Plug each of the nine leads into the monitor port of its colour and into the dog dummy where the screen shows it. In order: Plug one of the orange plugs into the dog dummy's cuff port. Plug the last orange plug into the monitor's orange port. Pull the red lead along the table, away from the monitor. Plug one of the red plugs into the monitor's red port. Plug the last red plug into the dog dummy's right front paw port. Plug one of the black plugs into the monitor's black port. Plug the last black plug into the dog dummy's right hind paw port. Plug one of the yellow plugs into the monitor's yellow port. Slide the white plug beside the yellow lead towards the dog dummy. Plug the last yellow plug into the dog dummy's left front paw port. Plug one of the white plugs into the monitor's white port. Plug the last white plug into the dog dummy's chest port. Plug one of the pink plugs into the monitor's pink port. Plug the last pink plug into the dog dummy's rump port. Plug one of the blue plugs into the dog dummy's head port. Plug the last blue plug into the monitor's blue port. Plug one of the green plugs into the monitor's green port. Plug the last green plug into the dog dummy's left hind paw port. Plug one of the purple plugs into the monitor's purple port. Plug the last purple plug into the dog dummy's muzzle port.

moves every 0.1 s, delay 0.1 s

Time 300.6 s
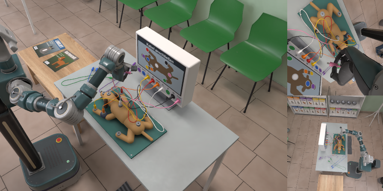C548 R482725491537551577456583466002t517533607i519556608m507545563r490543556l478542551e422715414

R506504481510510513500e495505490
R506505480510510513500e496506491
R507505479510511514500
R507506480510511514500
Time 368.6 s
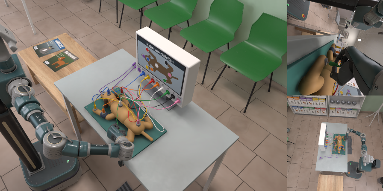C548 R471786444526545585405496531002t519534606i518557608m506545563r490543556l478542551e406741391

Rt501507497i502491495
Rt501508497i502490495
Rt501510496i502489494
Rt502513494i503486492
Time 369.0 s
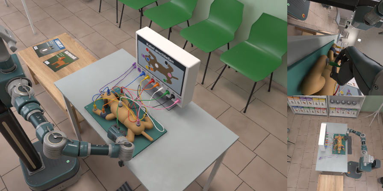C548 R471787444526545585405496531002t518534606i518557607m506545563r490543556l478542551e406741392

R499503500t503521488i505480486m500499501r500500501
R499504500t503525483i506476481
R499507500
R499509499t503525483m500500499
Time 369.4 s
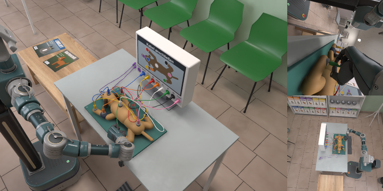C548 R471787444526545586405496531001t518535605i518557607m506544564r490543556l478542551e406741392

R499509499i506475481r500500499
Rt504524484
hold
hold
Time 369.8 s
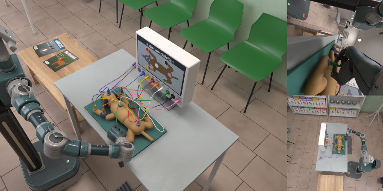C548 R471788444526545586405496531000t517536606i518558608m506545562r490543556l478542551e406742392

R499501500t505523485i506476482
R498498501t503516491i504482489
Rt501506497i501493497
Rt499500500i500501500
Rt499499500
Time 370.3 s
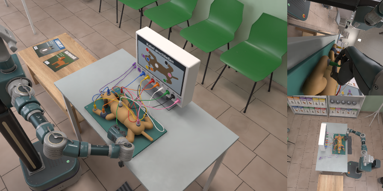C548 R471788444526545585405496531003t517534606i518559608m506545562r490543556l478542551e406741392

R499500501t500499500i500502500
Rt500498499
Rt500494500i499506500m500500502r500499501l500499501
Rt500491501i499508499m500499506r500499502
Rt500495500i499506499m500500507r500498506l501498505
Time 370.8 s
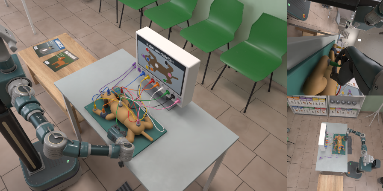C548 R471788444526545585405496531009t517530606i518563608m506544564r490542556l478541551e406741392

Rt500499500i500502500m500500506r500499504l501499503
R498495498m500500506r500497504l501499506
R497484491501499498500r500498503
R497471489502498493500r500499503l500499504
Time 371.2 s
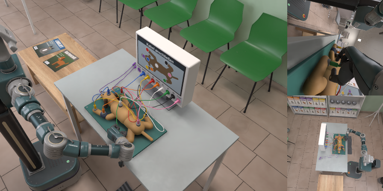C548 R471787444526545585405496531013t517527606i517567608m506544572r490540562l479540557e405741391

R499459494503497487500m500500501l500500502
R501452501504496484500r500500502
R503451507504495482500m500500501r500501502
R503454511504495481500
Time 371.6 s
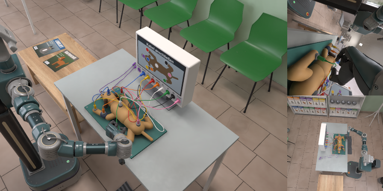C548 R471773441529538588404510527013t517528606i517567608m506544574r490539564l478539559e402737388

R502457515503495481500
R501461516502495481500
R500466519501495481500
R499471521501494481500
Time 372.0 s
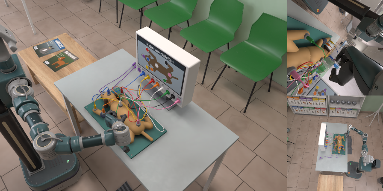C548 R472754447531526592409535521013t517528606i517567608m506544574r490540566l478539559e400736387

R499475523500493482500
R499477525499493482500
R498480526498493482500
R498481527498493482500
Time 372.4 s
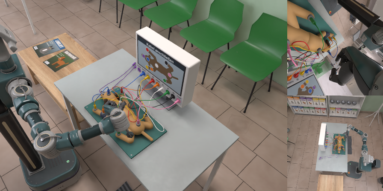C548 R472742457528518594421560512013t517528606i517567608m506544574r490540566l478539559e403735389

R498483527497493482500
R498485528497492482500
R497486529497492482500
R497487529497492482500
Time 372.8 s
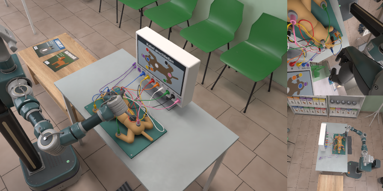C548 R472736467522515596436577502013t517528606i517567608m506544574r490540566l478539559e406735391

R497489530497492482500
R498491526497493485500
R498494515
R498498504500499497500
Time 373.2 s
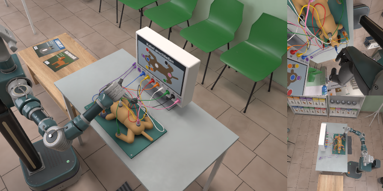C548 R471732479515515598457590493013t517528606i517567608m506544574r490540566l478540559e411735396

hold
R498500500500500500500
hold
hold
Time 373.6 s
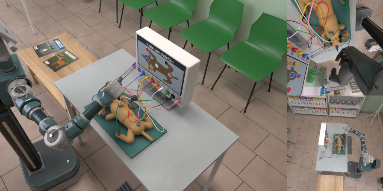C548 R471731480515515598459591492013t517528606i517567608m506544574r490540566l478540559e411735396

B500503508
B499507525
B497513544
R498499503 B496516554
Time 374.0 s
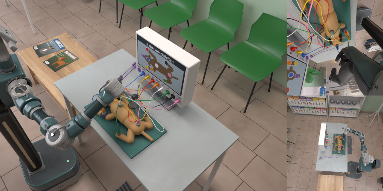C548 R470731484512515598459591491013t517528606i517567608m506544574r490540566l478540559e412735399

B497516552
B498512539
B499505519
hold
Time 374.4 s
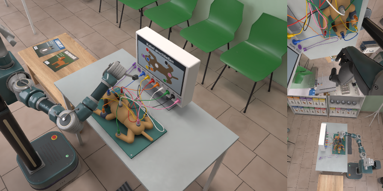C548 R464731512498515599461591485013t517528606i517567608m506544574r490540566l478540559e419735419

hold
hold
hold
hold
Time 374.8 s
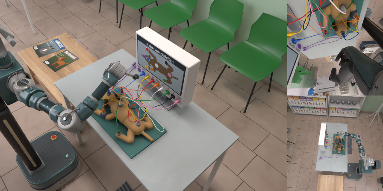C548 R464731512498515599461591485013t517528606i517567608m506544574r490540566l478540559e419735419

hold
hold
hold
R491506499498499498500
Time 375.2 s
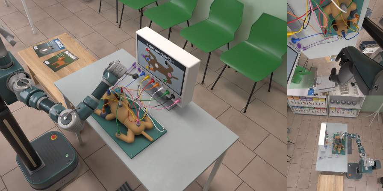C548 R464731512497515599461591485013t517528606i517567608m506544574r490540566l478540559e419735419

R484514500496497496500
R486525512493494494500
R494532527491492492500
R500536538489491490500
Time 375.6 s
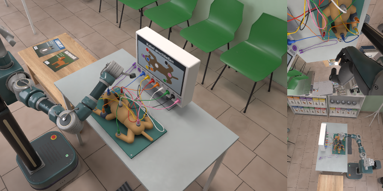C548 R460739515493522597468592477013t517528606i517567608m506544574r490540566l478540559e419735418

R502534540488491489500
R501530538489491488500
R501526536489491487500
R502523534489491487500
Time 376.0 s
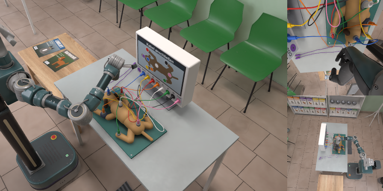C548 R460754531485539591487590459013t517528606i517567608m506544574r490540566l478540559e427738432

R502520532490491487500
R502517530490491486500
R502515528490492486500
R503512527490492486500
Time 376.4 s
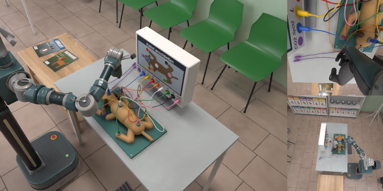C548 R462763544483555582510583446013t517528606i517567608m506544574r490540566l478540559e432739446

R503511526490492486500e506493531
R504509524491492486500
R504507523491492485500
R505506521491492485500
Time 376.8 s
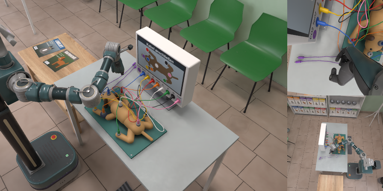C548 R464768555487570570535569437013t517528606i517567608m506544574r490540566l478540559e435736462

R505505521491492485500
R506503520491493485500
R507502520491493485500
R507501519491493485500
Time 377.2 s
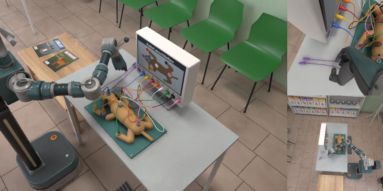C548 R468771563496581559555551434013t517528606i517567608m506544574r490540566l478540559e435734473

R507500519492493485500
R508499519492493485500
R509499519491493485500
R509498520491493484500
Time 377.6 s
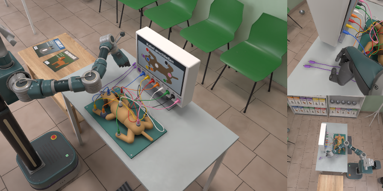C548 R472771570506586550569532435013t517528606i517567608m506544574r490540566l478540559e434732481

R509498521492492484500
R511503523493492484500
R514510524493493485500
R515525522495496490500
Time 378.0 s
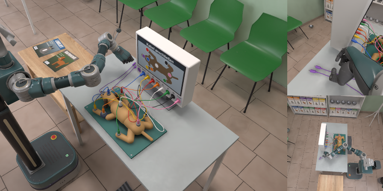C548 R478773580523589540581505442013t517528606i517567608m506544574r490540566l478540559e431731494

R515538518498498495500
R513543513499499498500
R509540509
R504532505
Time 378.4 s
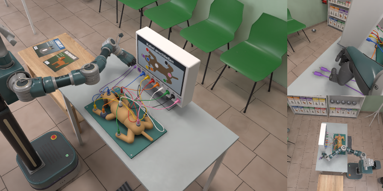C548 R484789586526589538583500444013t517528606i517567608m506544574r490540566l478540559e428739502

R501523503
R500512501501500499500
R499504500
hold
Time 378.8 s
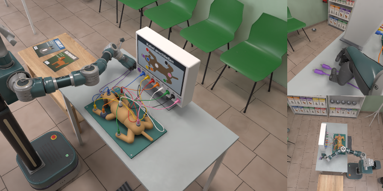C548 R485796587527588539583500444013t517528606i517567608m506544574r490540566l478540559e427742503

hold
R502502504
R506506509
R508511514
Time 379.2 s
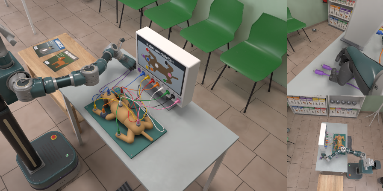C548 R486797589526588539583500444013t517528606i517567608m506544574r490540566l478540559e426743506

R508512514
R504512509
R501510503
R499507499
